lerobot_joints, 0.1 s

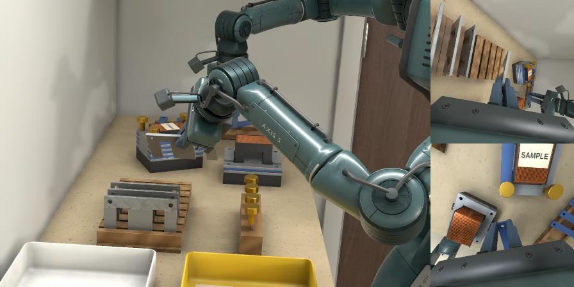R joints 66 74 -76 113 80 -85 8, 390 -355 100, -1 -2 -100, 52 -86 2, 19. L joints 47 16 -46 95 59 -69 49, 519 -55 160, 28 -69 -67, -17 -72 67, 5. Torso joints 427. Base. Camera 646 1118 553, -15 -94 -32, -99 14 5
{"right_j1.pos": 66.0, "right_j2.pos": 74.1, "right_j3.pos": -76.4, "right_j4.pos": 113.2, "right_j5.pos": 79.5, "right_j6.pos": -85.0, "right_j7.pos": 7.9, "right_grip.pos": 18, "left_j1.pos": 46.8, "left_j2.pos": 15.8, "left_j3.pos": -46.3, "left_j4.pos": 94.7, "left_j5.pos": 59.2, "left_j6.pos": -68.6, "left_j7.pos": 49.1, "left_grip.pos": 4, "t1.pos": 426.5, "forward.pos": 0.0, "left.pos": 0.0, "turn_left.pos": 0.0}

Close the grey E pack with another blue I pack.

{"right_j1.pos": 67.9, "right_j2.pos": 66.2, "right_j3.pos": -75.8, "right_j4.pos": 114.8, "right_j5.pos": 79.4, "right_j6.pos": -88.8, "right_j7.pos": 34.1, "right_grip.pos": 9, "left_j1.pos": 38.5, "left_j2.pos": 18.3, "left_j3.pos": -40.5, "left_j4.pos": 97.8, "left_j5.pos": 69.9, "left_j6.pos": -62.1, "left_j7.pos": 43.3, "left_grip.pos": 0, "t1.pos": 426.7, "forward.pos": 0.1, "left.pos": 0.0, "turn_left.pos": 0.0}
